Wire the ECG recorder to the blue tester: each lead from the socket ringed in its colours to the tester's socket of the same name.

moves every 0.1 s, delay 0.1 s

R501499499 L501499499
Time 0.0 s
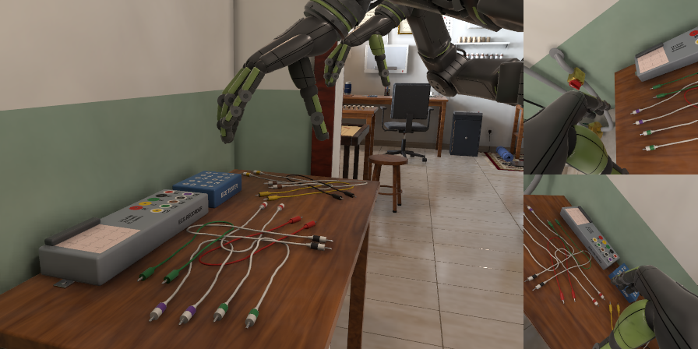C513 R553503490500600500400500496096t515488623i521606624m504606625r487607622l472604602e621499535 L506515390500600500600500503096t515512623i521394624m504394625r487393622l472396602e564487323

B503498497
B510491490
R500499500 B519483479
B528474469
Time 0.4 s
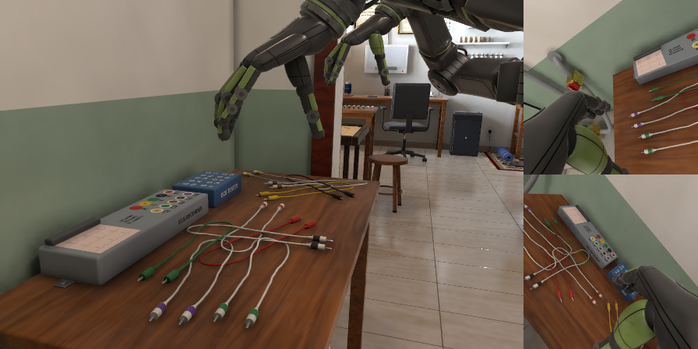C513 R553502493500600500400500498096t515488623i521606624m504606625r487607622l472604602e621499537 L504515394499600501600501501096t515512623i521394624m504394625r487393622l472396602e561487326

B536467461
B541462455
B545458451
B546456449
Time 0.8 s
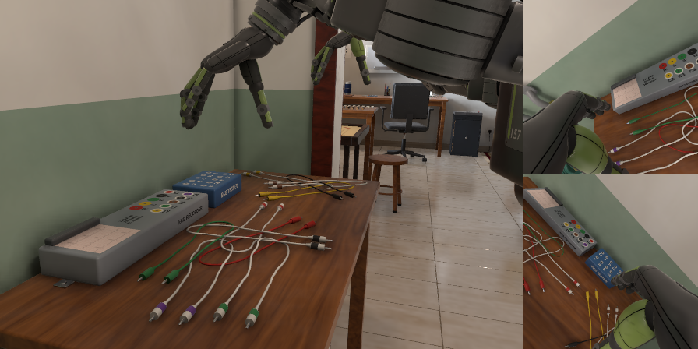C513 R548503519501600500401501510096t515488623i521606624m504606625r487607622l472604602e622499552 L487516427500600500599500489096t515512623i521394624m504394625r487393622l472396602e539487349

B545457449
B543459452
B539464457
B533470464
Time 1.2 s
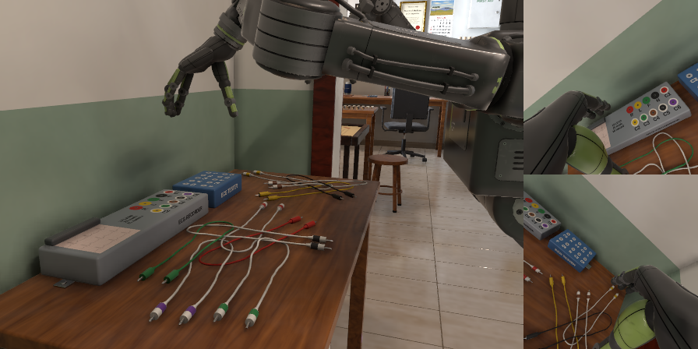C513 R547503551501600499403501525096t515488623i521606624m504606625r487607622l472604602e625499572 L474516469500600500597500474096t515512623i521394624m504394625r487393622l472396602e512487384

B525477472
B516485483
B507494493
hold
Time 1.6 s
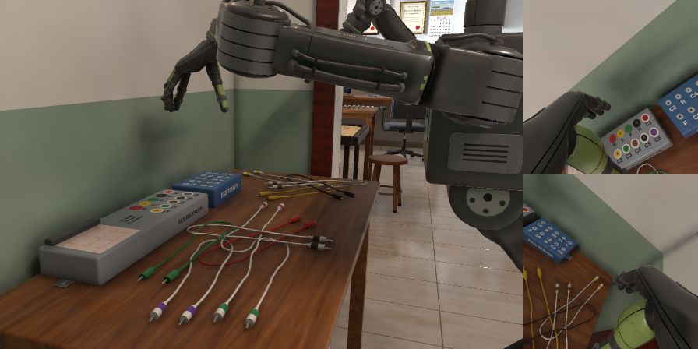C513 R549503567500600499405501532096t515488623i521606624m504606625r487607622l472604602e628499584 L469516490500600500594500467096t515512623i521394624m504394625r487393622l472396602e500487405

hold
hold
hold
hold
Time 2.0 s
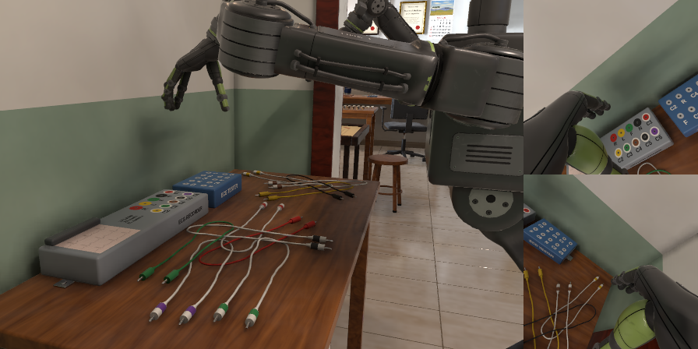C513 R549502565500600500405500532096t515488623i521606624m504606625r487607622l472604602e628499584 L469515489500600501594500467096t515512623i521394624m504394625r487393622l472396602e499487406

hold
hold
hold
L501499499m500501500
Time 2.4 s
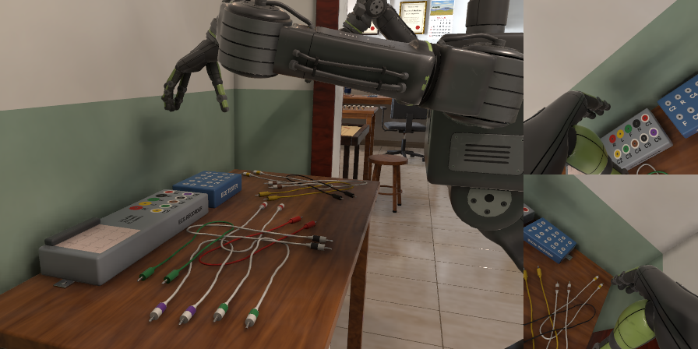C513 R549503566500600499405501532096t515488623i521606624m504606625r487607622l472604602e628499584 L469515489500600500594500467096t515512623i521394624m504394625r487393622l472396602e499487406

Li498500500m500515500r500508501l500501501
Li496500500m500547485r500538496l502520507
Li495500500m501555465r502563471l505552498
R501499499 Lm502541453r502553450l507562471
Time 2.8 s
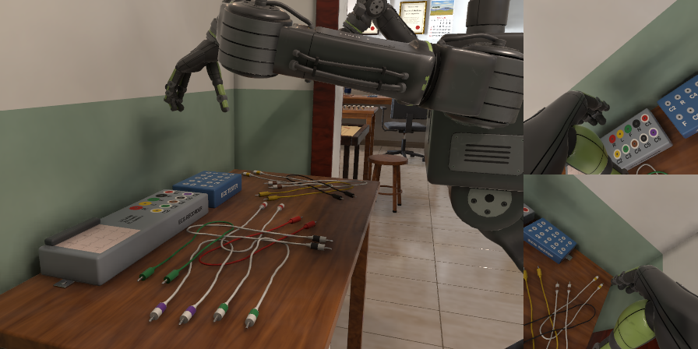C513 R549503566500600500405501532096t515488623i521606624m504606625r487607622l472604602e628499584 L469516490500600500594500467086t515512623i518395624m504428618r487419621l473408608e499487406

Li498500500m502517465r502526452l505541452
Lm501505483r501504473l502514462
Ll500500483
hold
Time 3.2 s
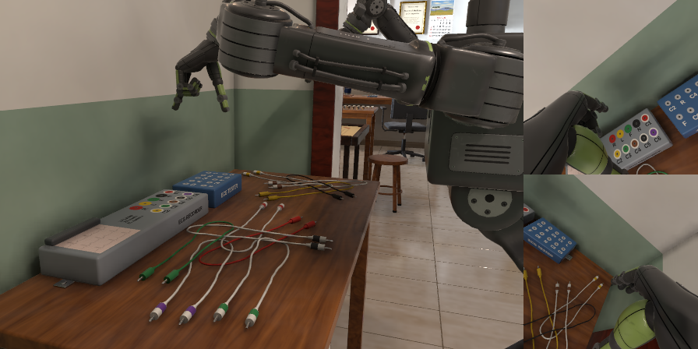C513 R549503566500600500405501532096t515488623i521606624m504606625r487607622l472604602e628499584 L469516490500600500594500467072t515512623i516395624m506456575r490460568l478462563e499487406

Rm500499500 Lm500500499r500500499l500499498
Ri498500500m500485500r500492501l500499501 Ll501499499
Ri496500500m500453485r500462496l502480507 Ll501499499
Ri495500500m501445465r502437471l505448498
Rm502459453r502447450l507438471
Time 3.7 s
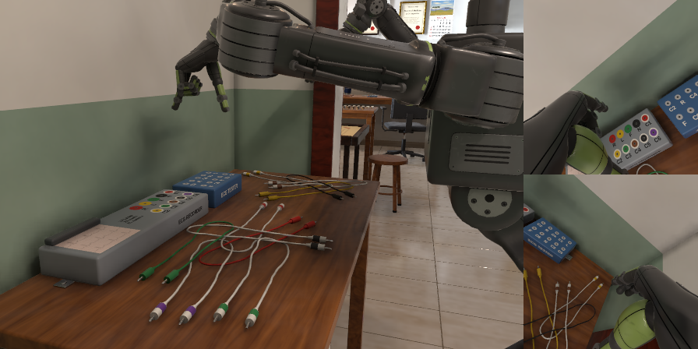C513 R549503566500600500405501532092t515488623i519606624m504585624r487593623l472599605e628499584 L469516490500600500594500467072t515512623i515394624m506456574r490460567l479461560e499487406

Ri498500500m502483465r502474452l505459452
Rm501495483r501496473l502486462
Rl500500483
hold
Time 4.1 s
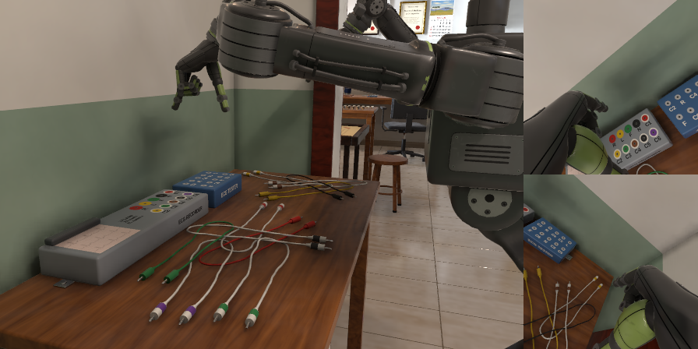C513 R549503566500600500405501532072t515488623i516605624m506544576r490540569l478538565e628499584 L469516490500600500594500467072t515512623i515394624m506456574r490460566l479461560e499487406

Rm500500499r500500499l500501498
Rr500500499l501501499 L502500499501500499500
Rl501501499 L504502501502500497500
L507504504504500494500
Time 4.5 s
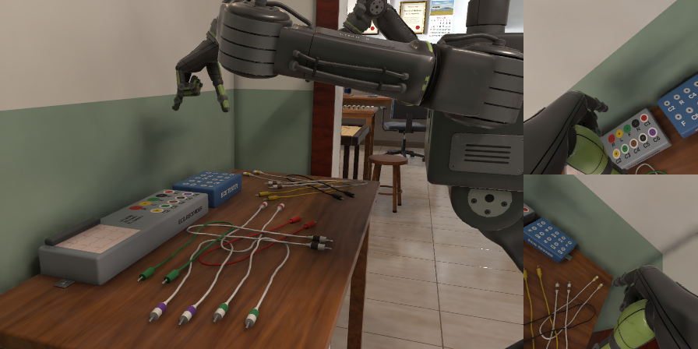C513 R549503566500600500405501532072t515488623i515605624m506544574r490540566l479539560e628499584 L470516490501600501594499467072t515512623i515394624m506456574r490460566l479461560e499487406

L510506506505500492500
L512508508507499489500e499506501
L515508510508498487500e499507502
L518507511510498484500e499509500
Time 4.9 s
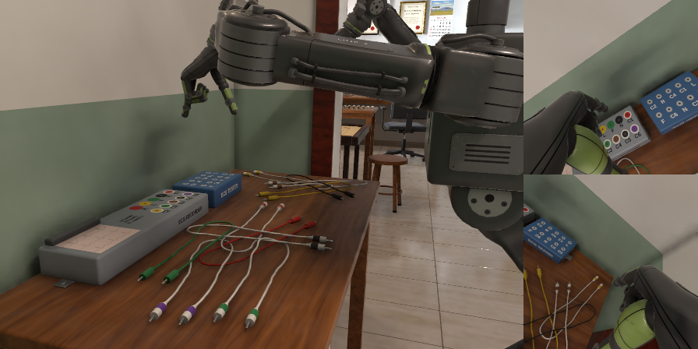C513 R549503566500600500405501532072t515488623i515605624m506544574r490540566l479539560e628499584 L475519494515598510594489468072t515512623i515394624m506456574r490460566l479461560e499490406

L522507513511498481500e499511500
L523506515512497479500e499512500
L526503517513496476500e499515501
Re502498500 L527500517514495473500e499518501
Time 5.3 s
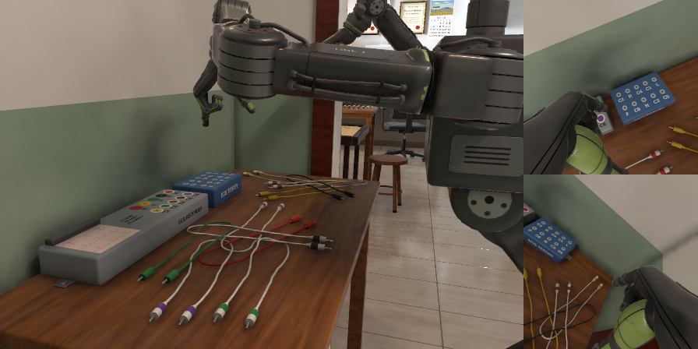C513 R549503566500600500405501532072t515488623i515605624m506544574r490540566l479539560e628499584 L485522501541587526589467468072t515512623i515394624m506456574r490460566l479461560e498494406

L527496516514494470500e499519500
L527490516515493468500e499518500
L525486516515492465500e500521500
L522480514515492462500e501524499
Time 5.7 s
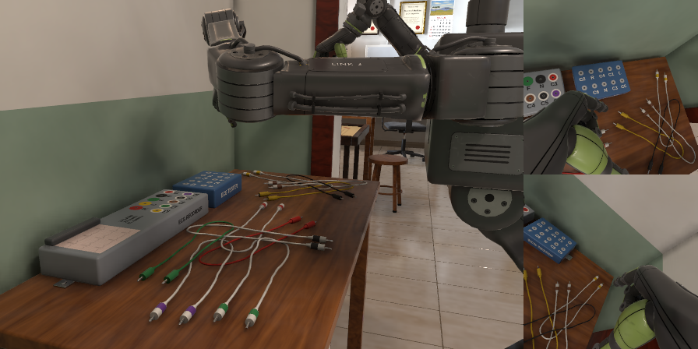C513 R549503566501600500405501532072t515488623i515605624m506544574r490540566l479539560e628499584 L498518509571553547570438465072t515512623i515394624m506456574r490460566l479461560e498502406

L517474512514491459500e502525499
L510469510513491457500e503525500
L502466507513491454500e503524500
L494463503513491453500e504525498
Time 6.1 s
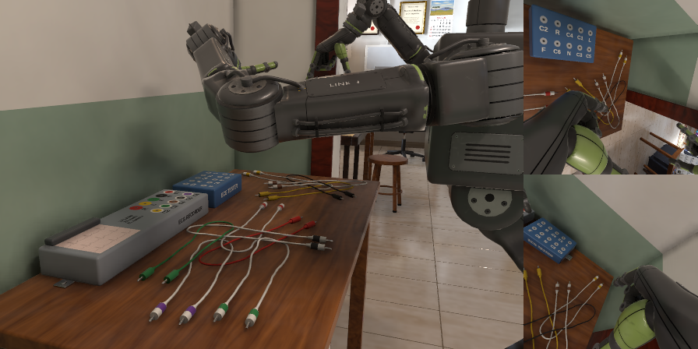C513 R549503566500600500405501532072t515488623i515605624m506544574r490540566l479539560e628498584 L504504516578493562527414456072t515512623i515394624m506456574r490460566l479461560e498512406

L485463499513492452500e504523497
L478463497512492452500e505521497
L471466496512492453500e505519498
L468469495512493455500e504515497
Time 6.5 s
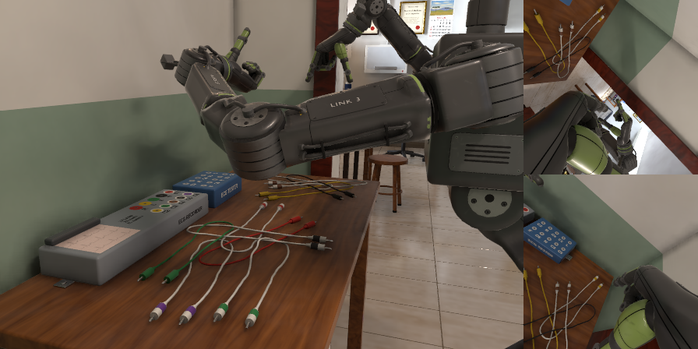C513 R549503566500600500405501532072t515488623i515606624m506544574r490540566l479539560e628499584 L495486516544436563473423442072t515512623i515394624m506456574r490460566l479461560e500522405

L466475497510492458500e503510497
L467482501507490461500e501504497
L472489506504488465500e499498498
L478498512499487471500e498494499
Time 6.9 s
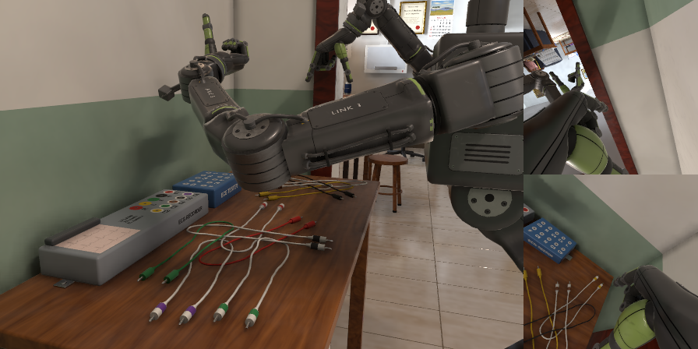C513 R549503566500600500405501532072t515488623i515605624m506544574r490540566l479539560e628499584 L478476516489418556444459428072t515512623i515394624m506456574r490460566l479461560e501525404

L485507517493487476500e497489502
L493516520488487480500e496485504
L500524521483488484500
L507531520479489487500e496481507
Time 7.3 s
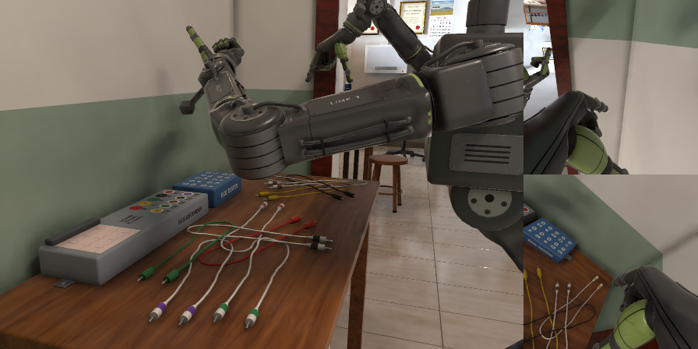C513 R549503566500600500405501532072t515488623i515606624m506544574r490540566l479539560e628499584 L471481524451436559446469422072t515512623i515394624m506456574r490460566l479461560e500521404

L513537518475491490500e497482509
L520543515471494492500e497480510
L526548509468497494500e498481512
L531550502466500496500e499480512
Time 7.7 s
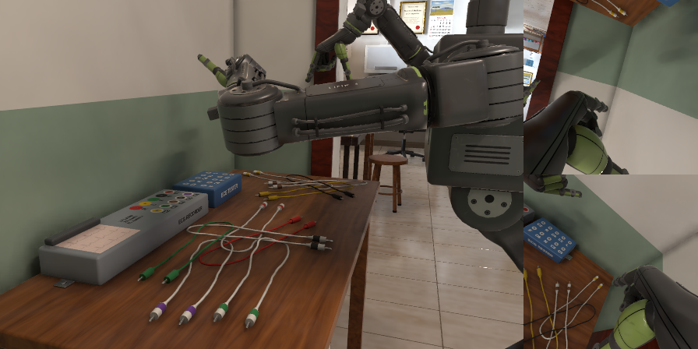C513 R549503566500600500405501532072t515488623i515605624m506544574r490540566l479539560e628499584 L476500532437469571449447432072t515512623i515394624m506456574r490460566l479461560e499514407

L536550495465503497500e499477511
L539551487463506499500e500480513
Re498502500 L541549479462509500500e501481513
Re498502500 L541544471463512500500e501480512
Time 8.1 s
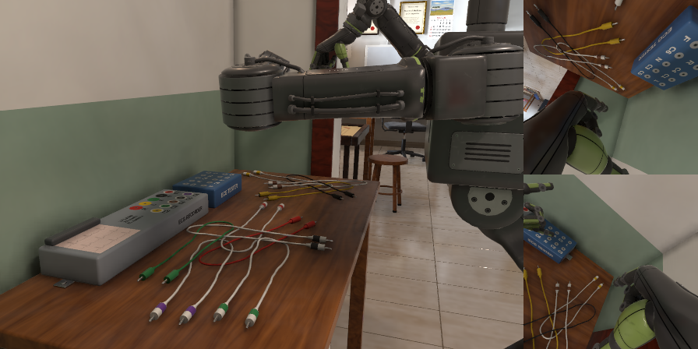C513 R549503566500600500405501532072t515488623i515605624m506544574r490540566l479539560e629498584 L492525530441511580445421471072t515512623i515394624m506456574r490460566l479461560e498506411

L540541464463513500500e502483512
L538534458464515500500e503482513
Re500500500 L536529454465516500500
L532522452466516500500
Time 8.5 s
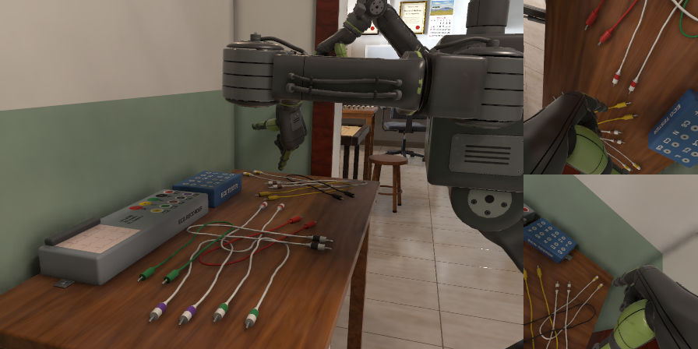C513 R549503566500600500405501532072t515488623i515606624m506544574r490540566l479539560e628499584 L509544513457553573447420527072t515512623i515394624m506456574r490460566l479461560e499499415

L528515451468516499500
L525510451469516498500
L521504453471516497500e504487510
L518500456474515497500e504487509
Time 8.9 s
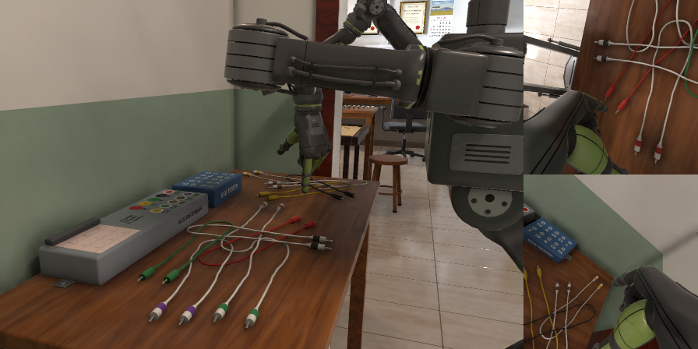C513 R549503566500600500405501532072t515488623i515606624m506544574r490540566l479539560e628499584 L522552491473583549459444572072t515512623i515394624m506456574r490460566l479461560e500493418

L515497459476513497500e503488506
L512494463478512497500e503491507
L510493467480511497500e503493507
L507492472483509497500e503493506
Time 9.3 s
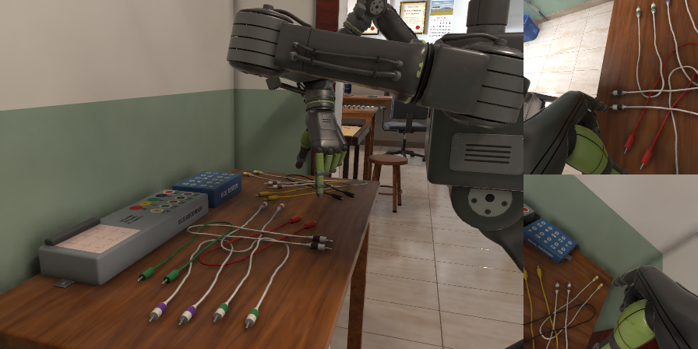C513 R549503566500600500405501532072t515488623i515606624m506544574r490540566l479539560e628499584 L528551473485596522474475593072t515512623i515394624m506456574r490460566l479461560e501488421

L506492477486508497500e503493505
L505492481489507497500
L503494486491505498500
L502495490493503498500
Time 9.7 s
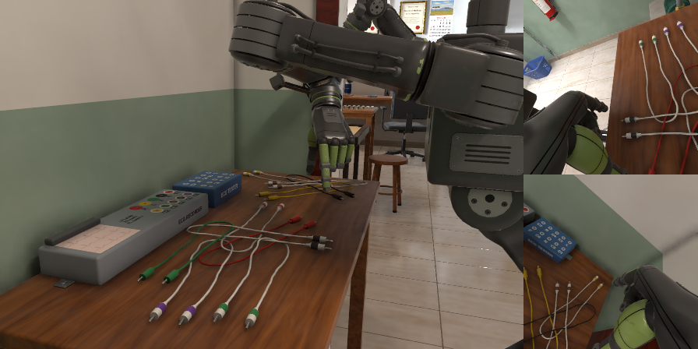C513 R549503566500600500405501532072t515488623i515606624m506544574r490540566l479539560e628499584 L531548463490599504485495599072t515512623i515394624m506456574r490460566l479461560e502485422

L502497494
hold
L500499498500500500500
L500499499
hold
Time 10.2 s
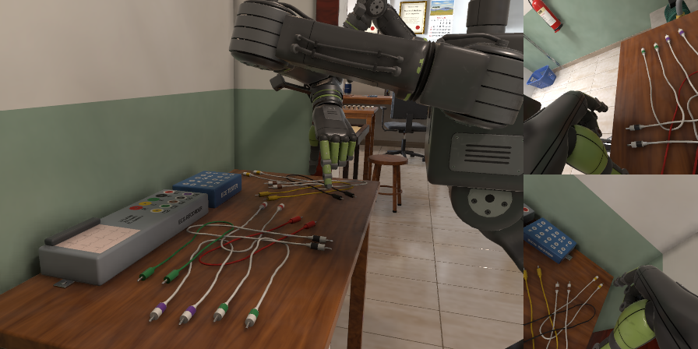C513 R549503566500600500405501532072t515488623i515606624m506544574r490540566l479539560e628499584 L531547460492600499487500599072t515512623i515394624m506456574r490460566l479461560e502485422

hold
hold
L501499498
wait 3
R496501494499500502500t500510501i500490501 L500503499t500490502i500510502e502496503
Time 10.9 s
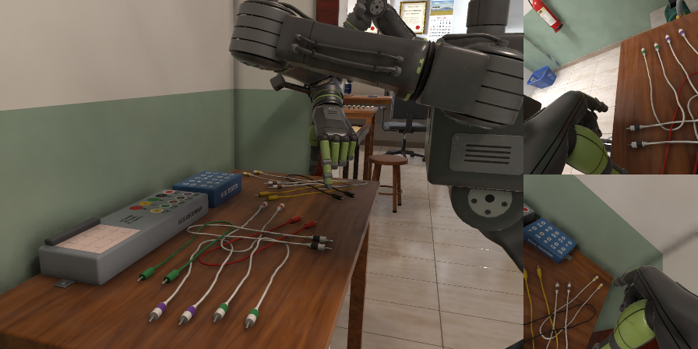C513 R549503566500600500405501532072t515488623i515606624m506544574r490540566l479539560e628499584 L531547460492600499487500599072t515512623i515394624m506456574r490460566l479461560e502485422

R490504487497499504500t500512501i500489501 L500509499t500488501i500511501e503494505
R482510478494498506500t500513501i500487500 L501518498500500501500t500487501i500513501e502498506
R475514470492497509500t500510497i499487490 L500527498t500491497i500512492e500509507
R468518463490496513500t500511490i500486484 L500535498t500490492i500513486e499519509
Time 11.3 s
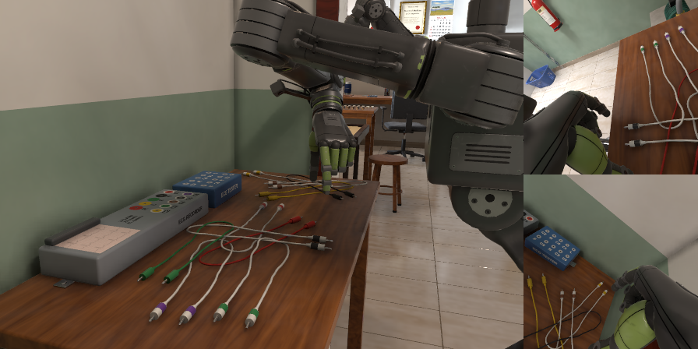C513 R544505561495600495405497531054t515500624i516593625m506544574r490540566l479539560e627499584 L531551460491600499487500599054t515500625i515406625m506456574r490460566l479461560e503484424

R463521458489495515500t501513483i501489484 L500538499t501487483i501511483e498523508
R461523456488495515500i502490492 L500533499500500500500i501509489e499519507
R461523455488495515500t501511491i502490497 L500526498t500490490i501510496
R462523455488495515500t501510497i501495500 L501516498t500490496
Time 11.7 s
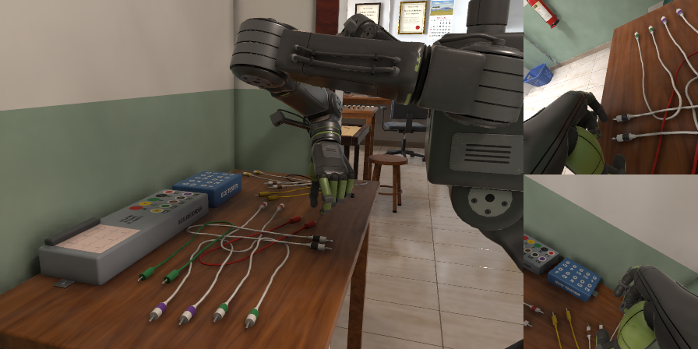C513 R528514544477595478405483526030t516515610i516576608m506544574r490540566l479539560e623502585 L531566460491600499487500599031t517485610i516423608m506456574r490460566l479461560e502492427

R462522455488495515500t501510499i500495500 L501509499t501490499
R466520459489496514500t500502499i500496500e473521500 Lt501497500i501504500
R471517465490497512500
R479512475493498509500t500499500 L501499499
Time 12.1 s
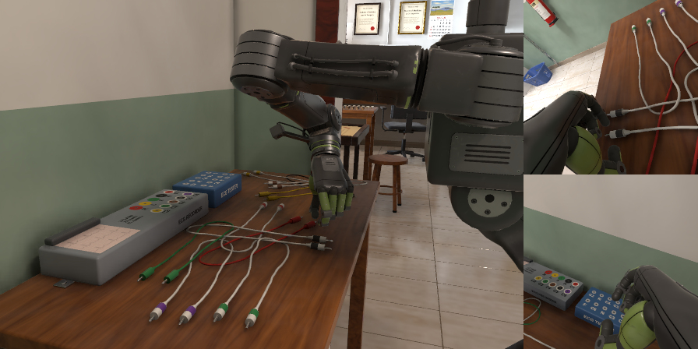C513 R512524525461583461408469523016t517525606i517568608m506544574r490540566l479539560e611510585 L531572460491600498487500599016t517475607i517431608m506456574r490460566l479461560e502495427

R487508484496499506500t500503500 Lt500498500i500501500
R494503492498499503500t500501500
Rt500503499i501496499m500500499r500500499l500500499
Rt500502500i500499500m500500501r500500499 Lt500498499i500504499m500500499r500500499l500500499
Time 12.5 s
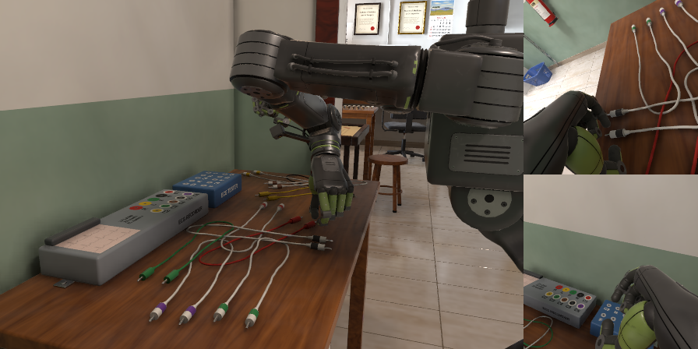C513 R505528517455576453411462524015t517526606i517567608m506544574r490540566l479539560e605516584 L531572460491600499487500599015t517475607i518433608m506456574r490460566l479461560e502495428

Rt500503499i500497499m500500499 Li500501500m500500501
Rt500501501i499502501m500500501r500500501 Lm500500501
Rr500500501l500500501 Li500498500m500500501
R501498498t500499501
